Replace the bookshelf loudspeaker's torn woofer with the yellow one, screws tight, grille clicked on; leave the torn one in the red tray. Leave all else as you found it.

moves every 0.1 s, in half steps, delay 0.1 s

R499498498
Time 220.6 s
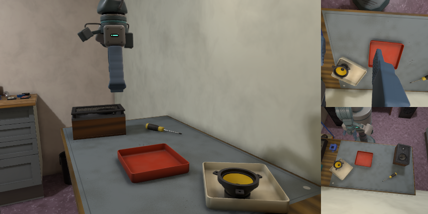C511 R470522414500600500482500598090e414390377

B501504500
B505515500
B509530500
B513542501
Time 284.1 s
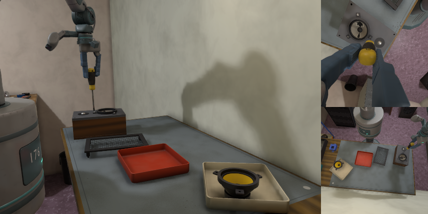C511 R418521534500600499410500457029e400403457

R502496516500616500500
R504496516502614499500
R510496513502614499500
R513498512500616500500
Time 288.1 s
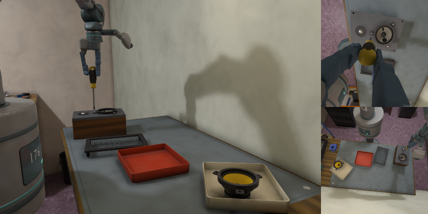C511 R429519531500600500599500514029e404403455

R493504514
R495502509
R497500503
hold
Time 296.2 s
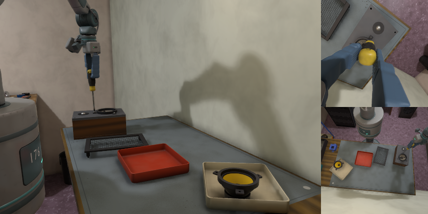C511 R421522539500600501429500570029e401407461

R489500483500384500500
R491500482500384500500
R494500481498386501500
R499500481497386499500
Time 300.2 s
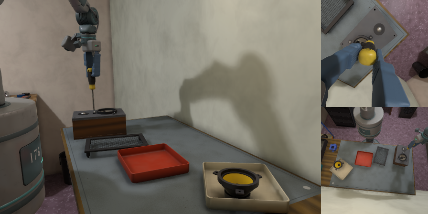C511 R421521539499600500434499575029e401406460

R515498500500610500500
R516498496499610498500
R514498492499608498500
R511496489499600498500
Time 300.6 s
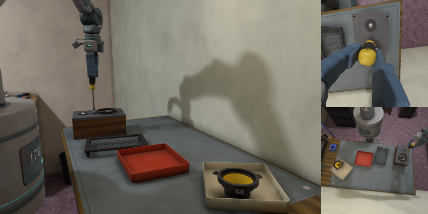C511 R424521539499600500501500600029e403407461

R505498491499562498500
R500502496499522498500
R499506498
R499508498
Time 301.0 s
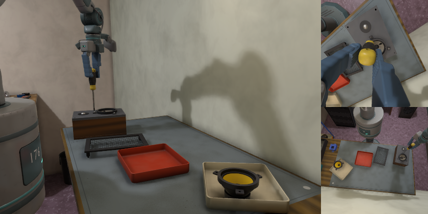C511 R426521538500600500548500588029e404407461

hold
hold
R491500499502454499500
R484500502502406499500
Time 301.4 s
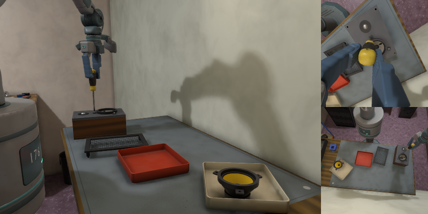C511 R426522538500600500544500590029e404407461

R479500502500386500500
R480500499500386500500
R481500495501386502500
R482500492501386502500
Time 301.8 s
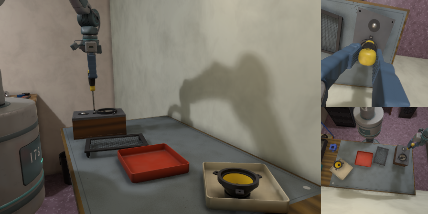C511 R422522539501600501462500593029e402407461

R485500489498386501500
R486500486498386501500
R489500483500386500500
R491500482500386500500
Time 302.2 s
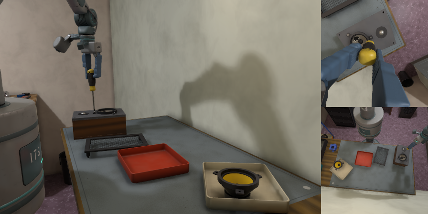C511 R420522537500600501405500532029e401406460

R494500481500384500500
R499500481497384499500
R502500482499386498500
R505500481499386498500
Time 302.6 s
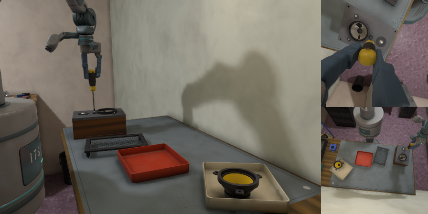C511 R419522534499600501409500458029e400404458

R509500484499386498500
R512500487499386498500
R513500490499386498500
R514500492501386497500
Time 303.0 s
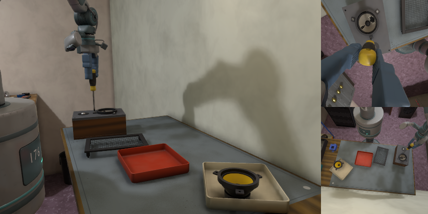C511 R421522531499600500484500401029e401403457

R516500496501386497500
R515500500503386497500
R514500503503386497500
R511500506503394497500
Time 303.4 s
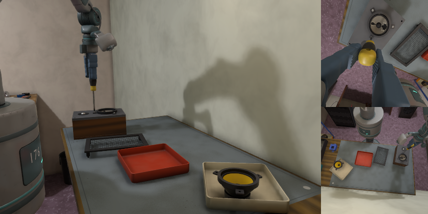C511 R425522531499600500564500423029e403403457

R506500504502434499500
hold
R499500498502496499500
hold
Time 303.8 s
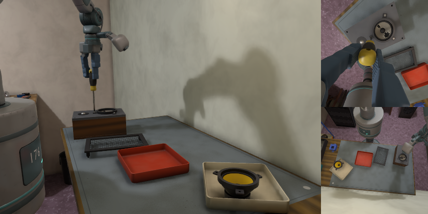C511 R426522532499600499589500454029e404404458

R497498499
R497490497
R496482495502504499500
R495484493502518499500
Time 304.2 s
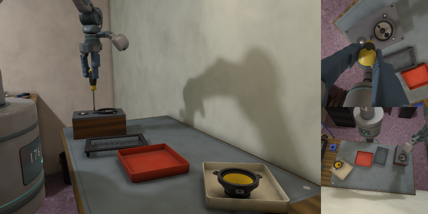C511 R426521532500600500589500454029e404404457

R493492492500538500500
R488496492500568500500
R484496493498594501500
R483496494498606501500
